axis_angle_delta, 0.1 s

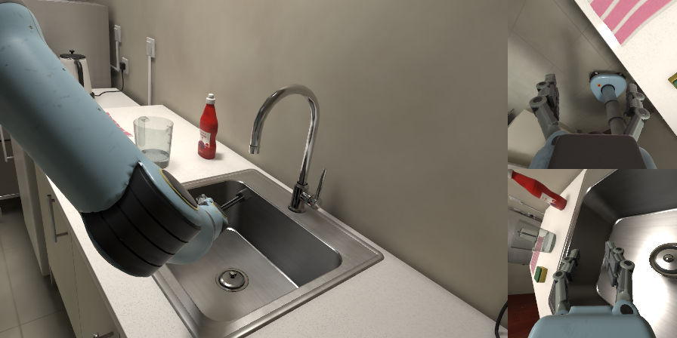R 405 -488 196, 89 15 -43, -23 -67 -71, 45. L 614 241 355, 0 0 -100, 0 -100 0, 104. Camera -368 -638 687, 91 6 -42, 13 -98 13

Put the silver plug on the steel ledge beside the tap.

right position: 1.0 -4.7 -2.5; rotation: -0.68 0.50 -0.54 19.5
left position: 0.0 0.0 0.0
